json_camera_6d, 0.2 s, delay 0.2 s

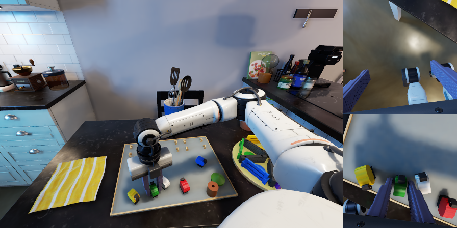R -64 270 501, 0 86 51, 90 -22 37, 31. L -362 268 186, 0 86 51, 74 -35 57, 128. Base. Head -42 31. Camera 526, 0 -86 -51
{"right": {"position": [-0.064, 0.270, 0.501], "rotation": [-0.428, -0.464, 0.776, 0.904, -0.221, 0.366], "gripper": 0.031}, "left": {"position": [-0.362, 0.268, 0.186], "rotation": [-0.670, -0.381, 0.637, 0.742, -0.346, 0.574], "gripper": 0.128}, "base": [0.000, 0.000, 0.000], "head": [-0.734, 0.540]}

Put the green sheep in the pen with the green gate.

{"right": {"position": [-0.064, 0.270, 0.501], "rotation": [-0.428, -0.465, 0.775, 0.904, -0.219, 0.367], "gripper": 0.000}, "left": {"position": [-0.362, 0.268, 0.186], "rotation": [-0.670, -0.381, 0.637, 0.742, -0.345, 0.574], "gripper": 0.128}, "base": [0.000, 0.000, 0.000], "head": [-0.734, 0.540]}
